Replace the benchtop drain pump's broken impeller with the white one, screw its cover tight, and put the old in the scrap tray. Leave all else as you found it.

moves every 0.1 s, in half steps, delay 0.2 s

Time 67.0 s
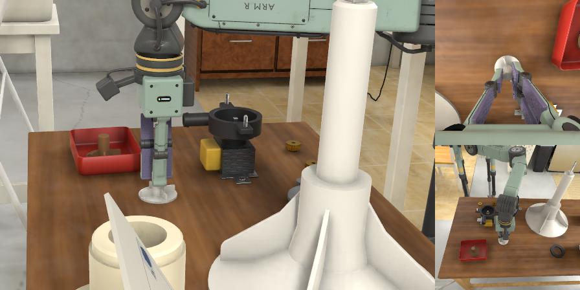C521 R483606492500600500476500597016e573545495

R514436517500506500500
R529420531500512500500
R544412545500516500500
R553412558502518499500
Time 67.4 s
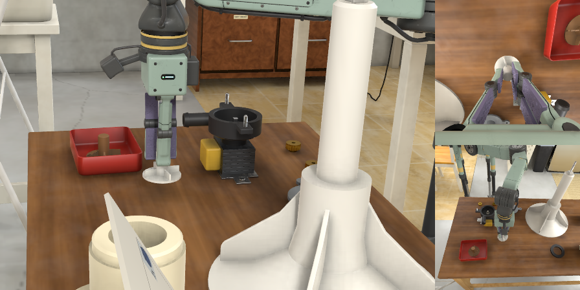C521 R485596494500600500479500598015e575541495

R562422566500518497500e547462491
R565432571500518497500
R569448573502518499500
R567468570502516499500
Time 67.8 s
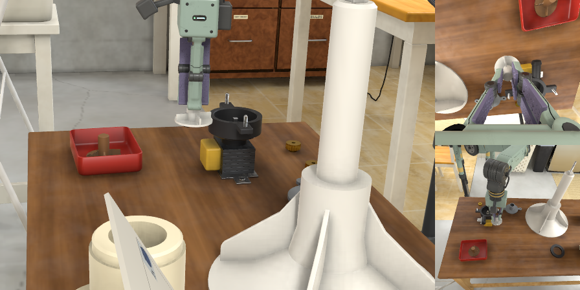C521 R497579506499600499492501600015e584532494

R555500557503516498500
R539526541503514498500
R518540522
R507538510502504499500
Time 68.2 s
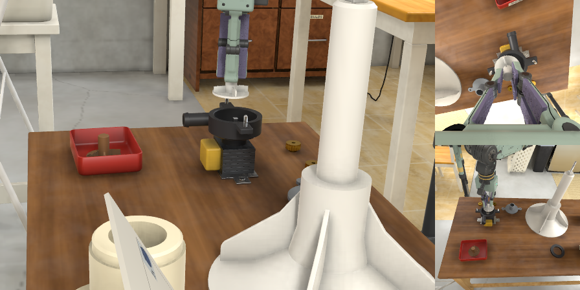C521 R509575519499600499504501600015e594527492

R501524502
R500510500500500500500
hold
hold
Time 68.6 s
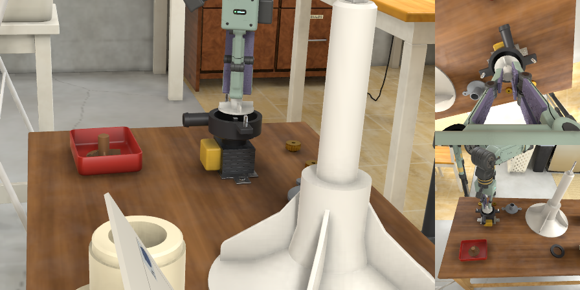C521 R511581521500600500507500600015e595531490

R500502500500498500500
R502508499500496500500
R500514497500496500500
R499518498
R498520501
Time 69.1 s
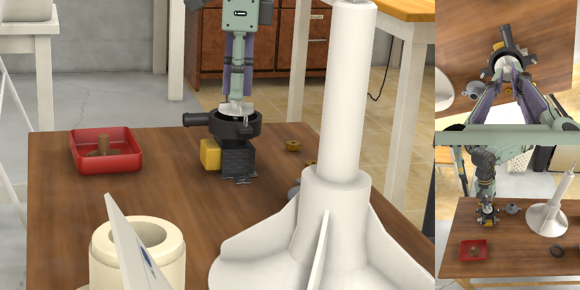C521 R511582521500600500505500600015e595531490

R501520502
R500516500
R500514500
R500510500
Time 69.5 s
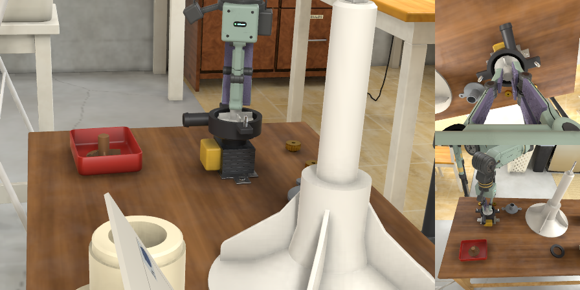C521 R511586521500600500504500600015e595533489

R500508500
hold
hold
R500502500500500500518
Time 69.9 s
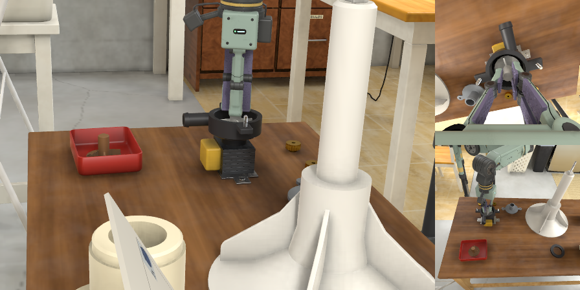C521 R511588521500600500504500600015e595534489

hold
R500502500
hold
hold
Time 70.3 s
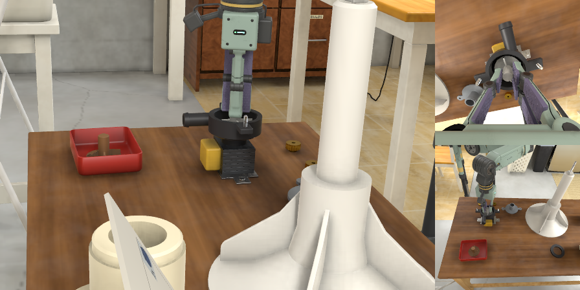C521 R511589521500600500504500600022e595534489

hold
R500498500
R500482500
R502464499500500500513
R510454490500496500500
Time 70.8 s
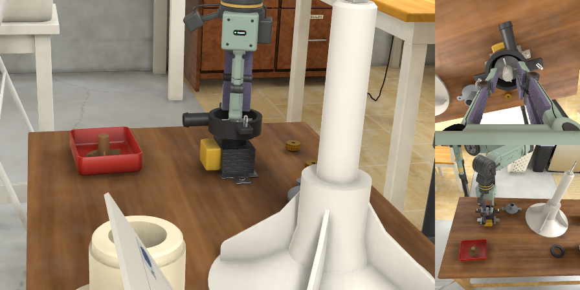C521 R511589521500600500504500600034e595534489

R524456475500492500500
R548474451500488500500
R573494426499484498500
R587516411500480500500
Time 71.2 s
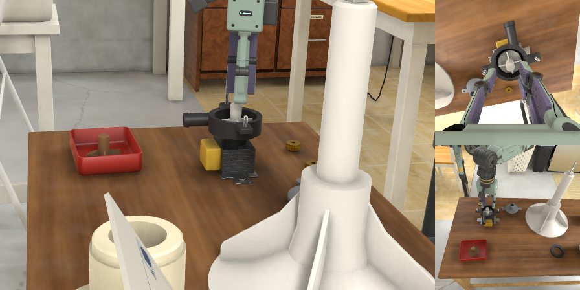C521 R513580519499600500502500600045e598530490

R588532413500480500500
R583548416502480499500
R569554428500482497500
R548554451499484498500
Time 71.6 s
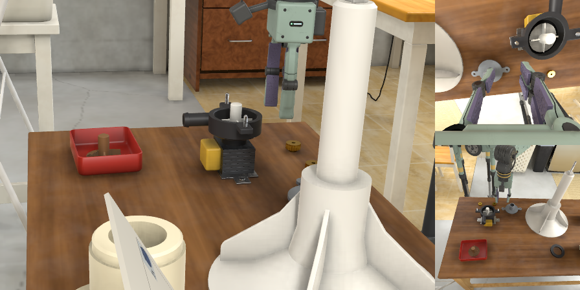C521 R530582502499600500488500599047e619532487

R526542474499488498500
R510526490500492500500
hold
hold
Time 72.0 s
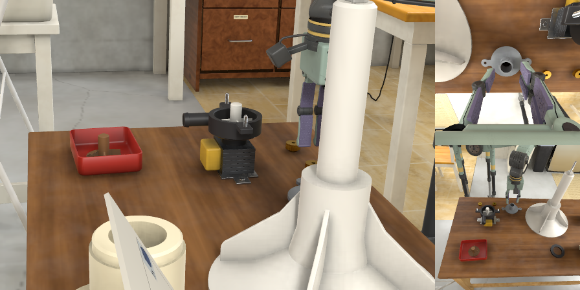C521 R540593491500600500477500597047e631538486

hold
R500516503e498514497
R500534503
R500546500
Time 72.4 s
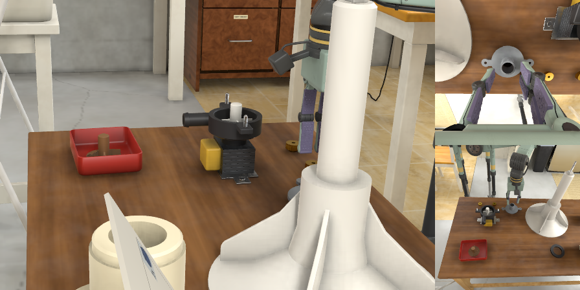C521 R541594491500600500476500597047e631538486

R500544500
R500538500
R500532500500500500474
R500520500
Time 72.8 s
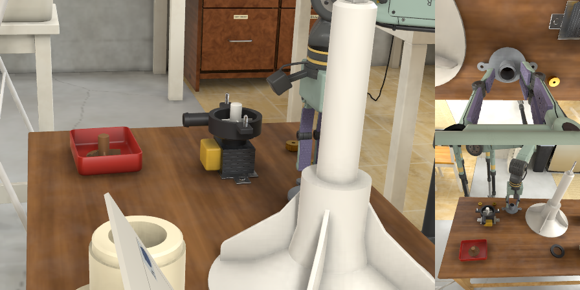C521 R541602491500600500476500597047e631543485

R500510500
hold
R500500500
hold
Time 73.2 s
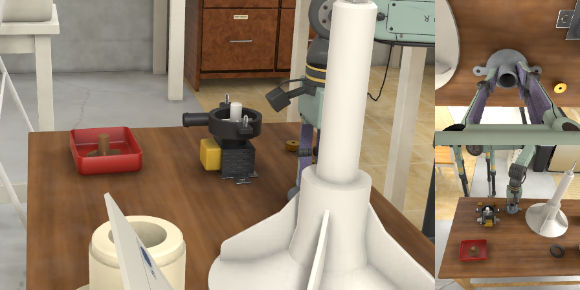C521 R541607491500600500476500597032e631545485

hold
R500482500
R498458501
R495426506
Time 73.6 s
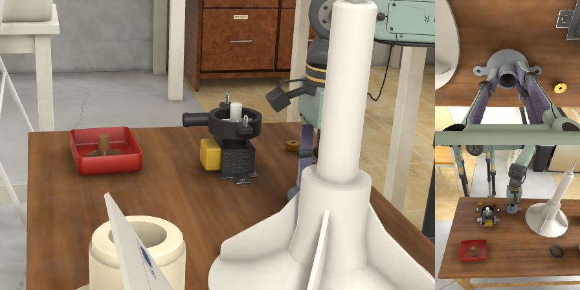C521 R541607491500600500476500597031e631545485

R488406514
R474394526
R461394538
R445406554
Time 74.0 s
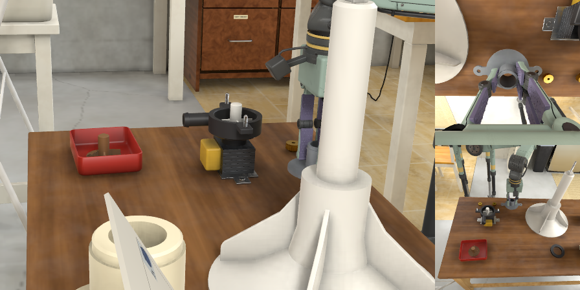C521 R539593492500600500476500597031e630538486

R434426566
R422450577
R419474582
R424508576
